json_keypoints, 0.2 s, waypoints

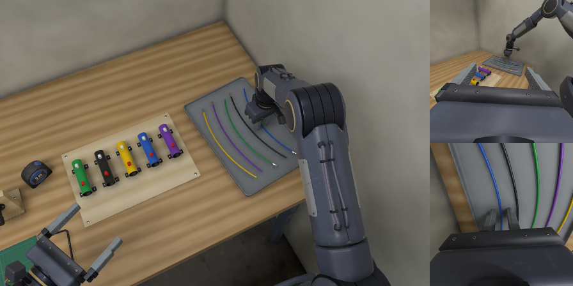R 548 -445 16, 0 0 -100, 9 100 0, 24. L 465 105 256, 29 -95 -7, -96 -29 2, 110. Camera 144 40 989, 39 -29 -87, -60 -80 0
{"right": {"points": [548.0, -445.2, 135.9, 545.9, -466.9, 15.9, 549.8, -423.1, 16.0]}, "left": {"points": [429.8, 219.5, 264.5, 402.6, 86.0, 257.2, 526.9, 124.1, 254.9]}}

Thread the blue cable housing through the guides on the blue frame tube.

{"right": {"points": [548.5, -445.2, 134.2, 546.7, -466.9, 14.2, 550.5, -423.1, 14.2]}, "left": {"points": [429.8, 219.6, 264.4, 402.7, 86.0, 257.1, 526.9, 124.1, 254.9]}}
